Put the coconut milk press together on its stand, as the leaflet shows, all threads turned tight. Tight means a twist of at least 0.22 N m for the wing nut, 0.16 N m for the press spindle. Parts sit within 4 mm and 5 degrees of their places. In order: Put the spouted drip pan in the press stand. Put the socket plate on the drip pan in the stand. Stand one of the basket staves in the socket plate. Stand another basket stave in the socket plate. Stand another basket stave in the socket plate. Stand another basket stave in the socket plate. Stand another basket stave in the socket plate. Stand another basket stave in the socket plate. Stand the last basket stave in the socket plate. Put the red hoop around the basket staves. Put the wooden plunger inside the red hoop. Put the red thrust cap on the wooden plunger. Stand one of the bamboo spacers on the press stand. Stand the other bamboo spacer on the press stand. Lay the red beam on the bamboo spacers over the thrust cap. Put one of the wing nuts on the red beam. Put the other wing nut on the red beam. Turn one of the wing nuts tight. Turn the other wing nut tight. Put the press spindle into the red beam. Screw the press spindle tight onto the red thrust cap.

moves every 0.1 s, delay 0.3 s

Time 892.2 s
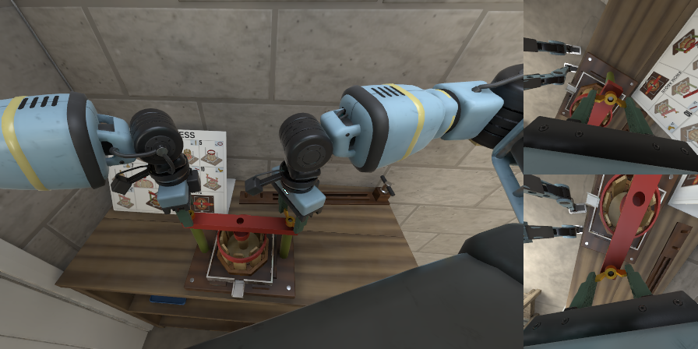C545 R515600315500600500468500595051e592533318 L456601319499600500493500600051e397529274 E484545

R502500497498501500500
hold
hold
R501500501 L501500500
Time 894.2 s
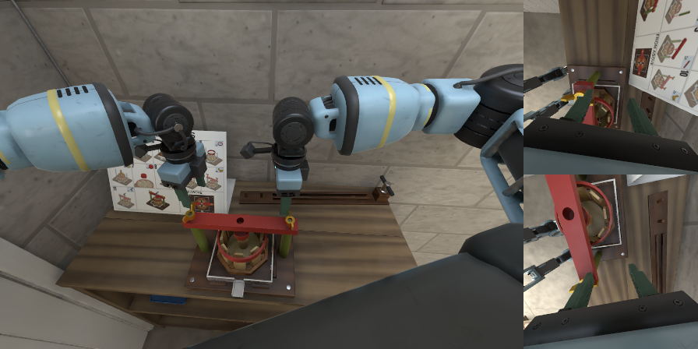C545 R515600330501600499500501600062e592534318 L459601333500600499525501597062e406532280 E484545

R496500474 L489500477
R485500478 L480501482
R476500489499501499500 L474500495500501500500
R473500502e473496510 L475500508
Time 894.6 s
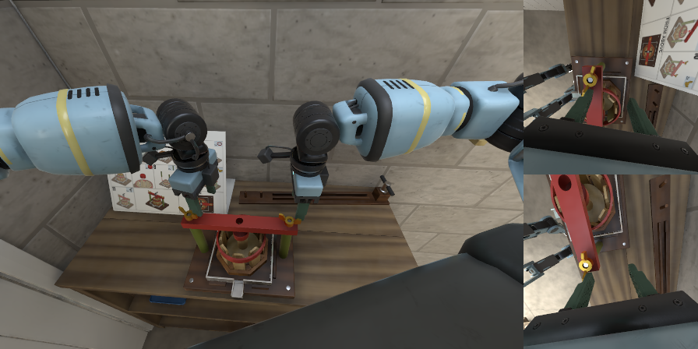C545 R520600321500600500502500600062e597534316 L462600323500600500527500596062e402530278 E484545

R479500515e479497507 L483501519499501500500
R488500524500501501500e490499503 L493501526
R502501527 L508501525500501500500
R513501524 L519499520
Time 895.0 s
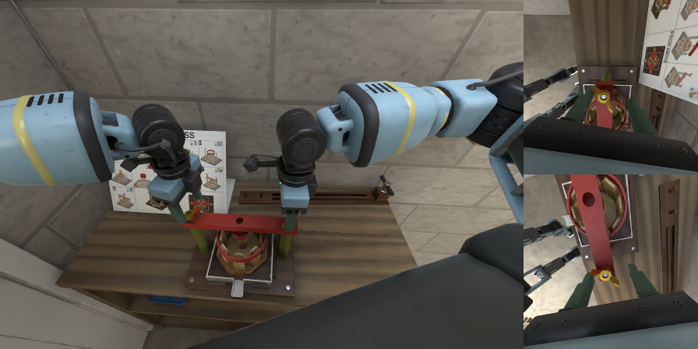C545 R512600319501600499503501600062e587533320 L454601324500600500528500596062e397531275 E484545

R523501514500501500500 L526500508501501500500
R527501502500502500500 L527500496
R524500488 L521500483500501500500
R517500478 L511500475500501500500
